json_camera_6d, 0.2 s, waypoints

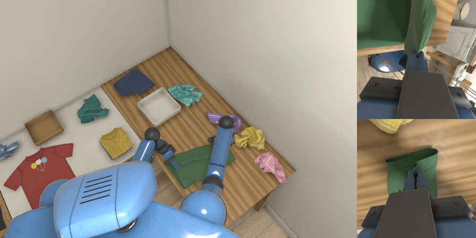R 255 151 1634, 10 59 80, 55 64 -54, 8. L -10 240 1531, 51 73 44, 38 27 -89, 4. Base. Camera 2378, -5 -52 -85
{"right": {"position": [0.255, 0.151, 1.634], "rotation": [0.831, -0.495, 0.256, 0.547, 0.639, -0.540], "gripper": 0.008}, "left": {"position": [-0.010, 0.240, 1.531], "rotation": [0.772, -0.621, 0.137, 0.377, 0.273, -0.885], "gripper": 0.004}, "base": [0.000, 0.000, 0.000]}

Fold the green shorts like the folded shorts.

{"right": {"position": [0.249, 0.147, 1.646], "rotation": [0.831, -0.494, 0.256, 0.544, 0.623, -0.562], "gripper": 0.005}, "left": {"position": [-0.021, 0.232, 1.554], "rotation": [0.780, -0.606, 0.158, 0.376, 0.252, -0.892], "gripper": 0.006}, "base": [0.000, 0.000, 0.000]}
